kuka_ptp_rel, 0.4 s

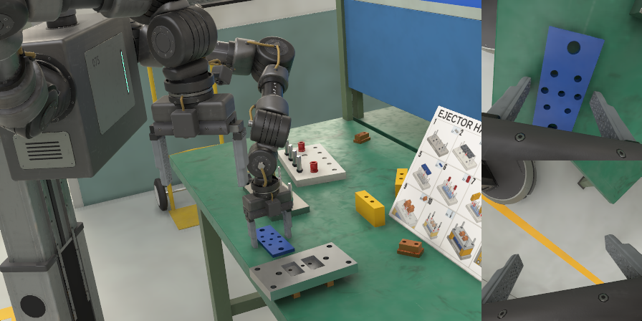R joints 149 51 -136 123 -76 31 -112, 411 -390 1221, 0 0 -100, 99 -13 0, 110. L joints 77 17 -116 104 -63 -20 117, 411 132 833, 0 0 -100, 86 52 0, 80. Torso joints 836. Base. Camera 646 -1220 1568, -19 91 -36, 98 16 -11

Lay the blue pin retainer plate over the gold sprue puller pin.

R: PTP_REL {A1 0.03, A2 0.07, A3 -0.03, A4 0.01, A5 -0.03, A6 -0.01, A7 -0.06}
L: PTP_REL {A1 -0.02, A2 -0.07, A3 -0.01, A4 -0.02, A5 -0.04, A6 0.01, A7 0.05}
L: GRIP(48.7)
